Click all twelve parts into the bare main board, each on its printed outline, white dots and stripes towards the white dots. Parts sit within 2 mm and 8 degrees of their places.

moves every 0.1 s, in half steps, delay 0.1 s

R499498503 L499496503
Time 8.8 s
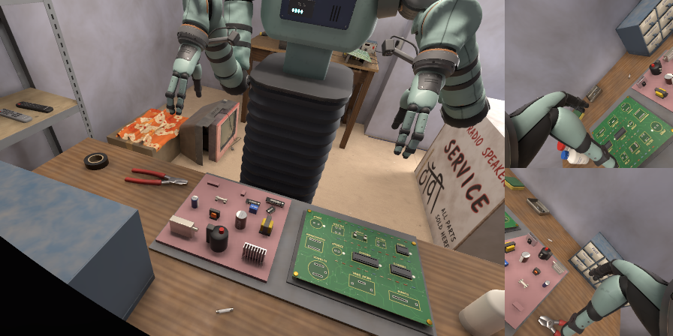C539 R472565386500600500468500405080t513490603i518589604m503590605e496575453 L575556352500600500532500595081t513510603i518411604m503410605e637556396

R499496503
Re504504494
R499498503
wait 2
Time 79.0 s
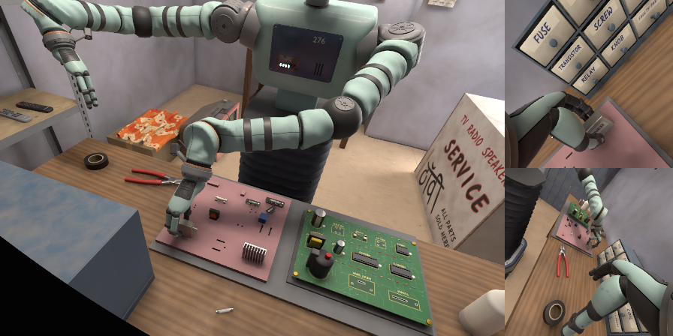C539 R401580411500600500566500425080t513490603i518589604m503590605e417548490 L474619343500600500531500595024t512479604i520443606m505442605e556560375

Lt500495500i500507499m500505500
Lt500496500i500506500m500505500
Lt500501500i499500500m500505500
Lt500501500m500505500
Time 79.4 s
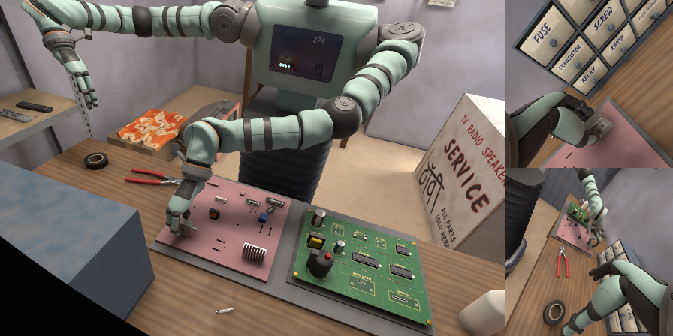C539 R401580411500600500566500425080t513490603i518589604m503590605e417548490 L474619343500600500531500595014t512475605i521449606m505448606e556560375

Lt501494499i499504499m500502499
Lt501487497i499507498m500503498
Lt502483495i499509498m500504497
Lm499505497
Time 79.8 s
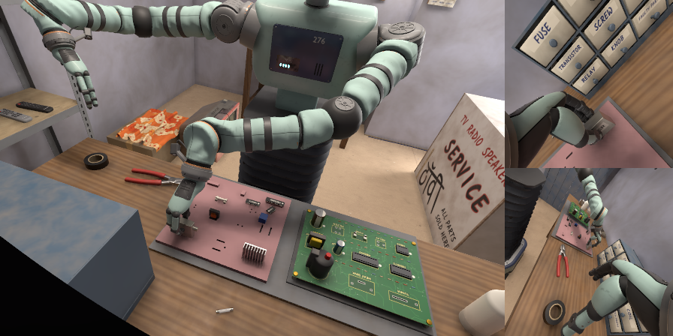C539 R401580411500600500566500425080t513490603i518589604m503590605e417548490 L474619343500600500531500595012t513474605i520450606m506449605e556560375

L503492501m499507497
L504488503
L504476503i498509496e497484495
L507460501
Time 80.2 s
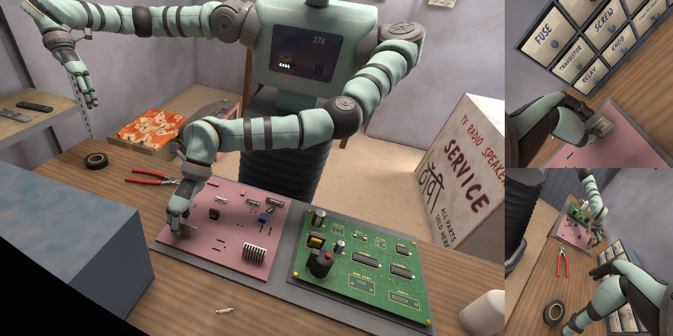C539 R401580411500600500566500425080t513490603i518589604m503590605e417548490 L474617343500600500531500595011t513474605i520450606m505449605e556559374

L519446497
L536438491
L561432483
L587434477
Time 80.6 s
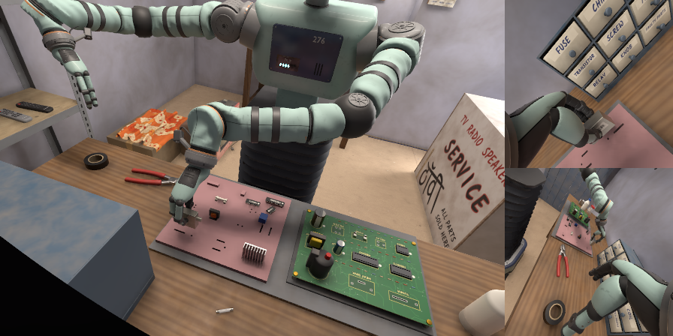C539 R401580411500600500566500425080t513490603i518589604m503590605e417548490 L479606342499600500531500595011t513474605i520450605m505450605e565555367

L610444470e601480447
L623456465e614480455
L628470465
L630484464
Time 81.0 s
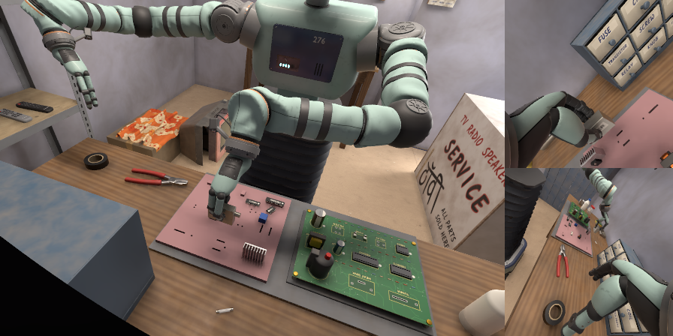C539 R401580411500600500566500425080t513490603i518589604m503590605e417548490 L503595335499600499531501595011t513474605i520450605m505450605e590551357

L632492464
L632498464
L630498464
L630498464
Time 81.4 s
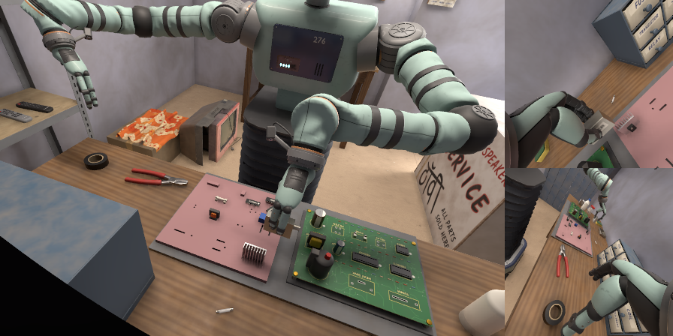C539 R401580411500600500566500425080t513490603i518589604m503590605e417548490 L531594327499600500531501595011t513474605i520450605m505450605e617550357

L632502464
L629508463
L627518464e593478543
L628528465t501486495m500505498
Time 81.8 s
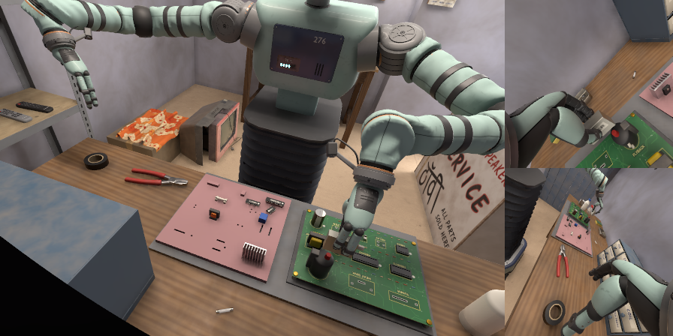C539 R401580411500600500566500425080t513490603i518589604m503590605e417548490 L559596319499600500531500595011t513474605i520450605m505450605e641546366

L622538466
L610544470
L587546477499500498500
L562544485
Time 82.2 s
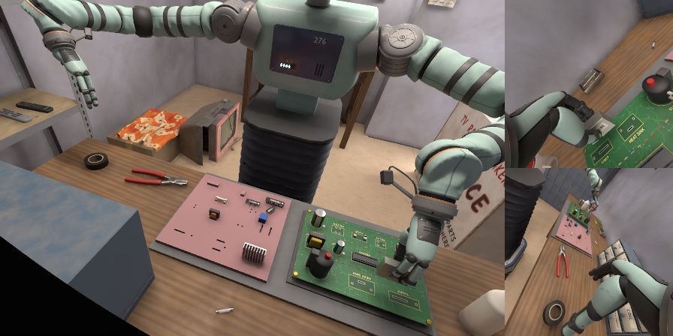C539 R401580411500600500566500425080t513490603i518589604m503590605e417548490 L584605312499600500531500595011t512474604i520451605m505449605e653545375

L536536491
L516526496
L504514500
L501506502
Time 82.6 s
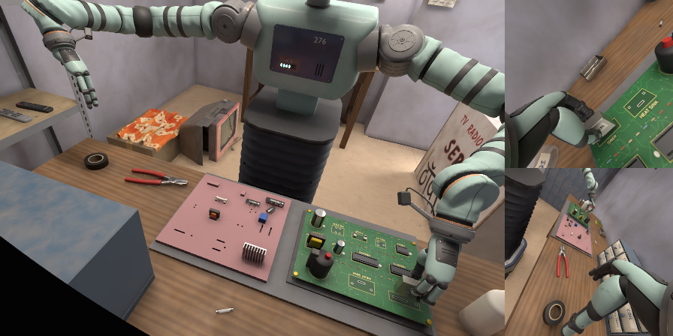C539 R401580411500600500566500425080t513490603i518589604m503590605e417548490 L591613310500600500531500595011t512474604i520451605m505449605e654547377

hold
hold
hold
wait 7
L500498500500498500500
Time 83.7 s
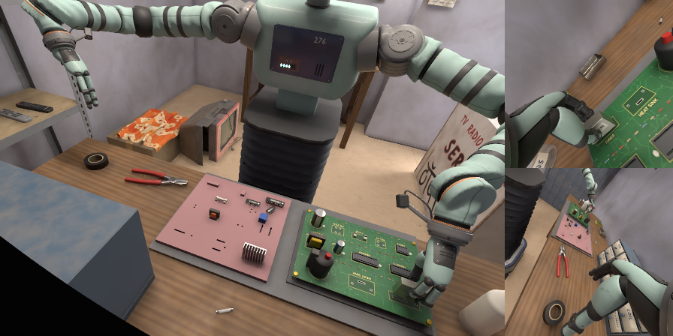C539 R401580411500600500566500425080t513490603i518589604m503590605e417548490 L591613310500600500531500595011t512474604i520451605m505449605e654547376

L500500500500496500500
L500502500500494500500
L499504498501492502500
L499504498
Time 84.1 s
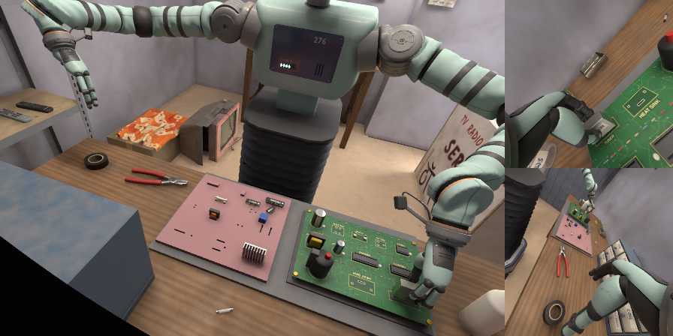C539 R401580411500600500566500425080t513490603i518589604m503590605e417548490 L590614309500600500527500596011t512474604i520451605m505449605e653548376

L501504502500498500500t503486496
L501504502
hold
hold
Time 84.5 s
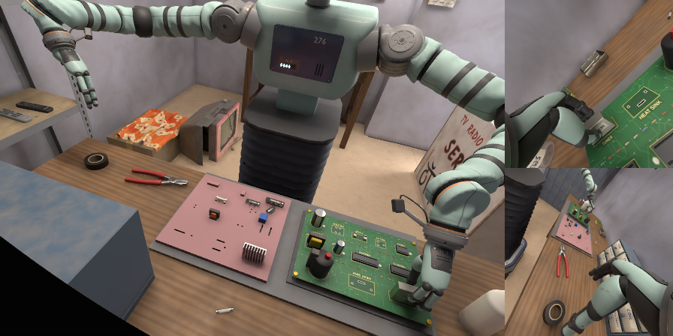C539 R401580411500600500566500425080t513490603i518589604m503590605e417548490 L590616309500600500526500597011t512474604i520451605m505449605e653549376

hold
L501502502t503477491i498513495m499510495
L501508502t505468485i497518493m499514493
L501512502t505468484i496518492
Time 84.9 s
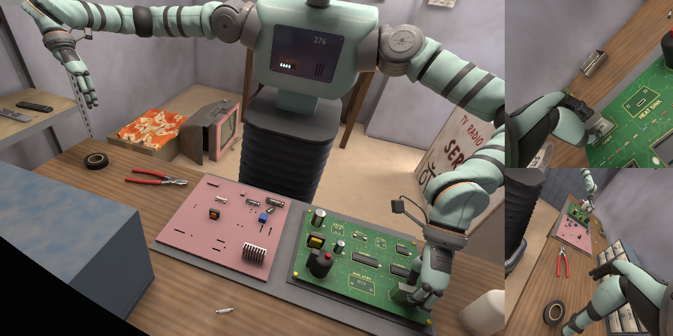C539 R401580411500600500566500425080t513490603i518589604m503590605e417548490 L590616309500600500526500597010t512473604i522452605m505450605e652550376

L500518504t505468484m499514493
L500524504i491517492
L500528504i491514494m499514493
hold
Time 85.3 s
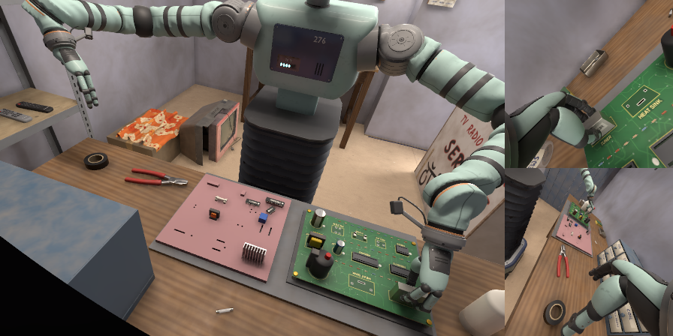C539 R401580412500600500566500425080t513490603i518589604m503590605e417548490 L590617309500600499526501597009t511473604i521452605m505450604e652551376

Lt506468484i496516493
L504514503
L504506503
L502496504
